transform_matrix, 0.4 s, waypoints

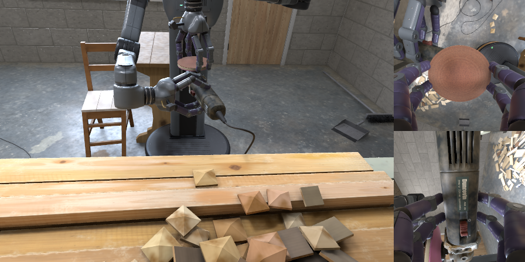R 639 4 974, -26 96 -10, 2 -9 -100, 58, tips 22 -37 175, 22 40 175, -22 42 175, -22 -37 175. L 518 -22 1048, 3 4 -100, -88 -48 -4, 108, tips 23 64 176, 22 -64 177, -22 -64 176, -22 65 176. Camera 1504 -103 1420, -82 9 -57, 8 100 4
right matrix: 0.966 0.022 -0.258 0.639 0.259 -0.094 0.961 0.004 -0.003 -0.995 -0.096 0.974; gripper: 0.058; thumb: 0.022 -0.037 0.175; index: 0.022 0.040 0.175; middle: -0.022 0.042 0.175; ring: -0.022 -0.037 0.175
left matrix: 0.478 -0.878 0.029 0.518 -0.878 -0.477 0.037 -0.022 -0.019 -0.043 -0.999 1.048; gripper: 0.108; thumb: 0.023 0.064 0.176; index: 0.022 -0.064 0.177; middle: -0.022 -0.064 0.176; ring: -0.022 0.065 0.176

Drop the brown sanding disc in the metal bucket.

right matrix: 0.965 0.006 -0.261 0.638 0.260 -0.102 0.960 0.003 -0.021 -0.995 -0.100 0.975; gripper: 0.043; thumb: 0.022 -0.014 0.167; index: 0.022 0.001 0.162; middle: -0.022 0.001 0.162; ring: -0.022 -0.001 0.162
left matrix: 0.480 -0.869 0.121 0.517 -0.877 -0.474 0.079 -0.022 -0.011 -0.144 -0.989 1.057; gripper: 0.083; thumb: 0.022 0.033 0.174; index: 0.023 -0.020 0.172; middle: -0.022 -0.021 0.172; ring: -0.022 0.019 0.171
